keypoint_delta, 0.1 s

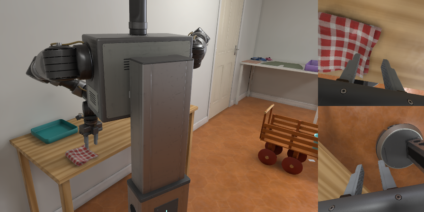R 77 529 1218, -6 100 -3, 49 0 -87, 30. L -345 641 1081, -7 100 2, 66 3 75, 44. Base. Camera 692, 1 36 93, 100 -3 0

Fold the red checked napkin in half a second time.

R500500500 L480493484506499499508501497 B500500500
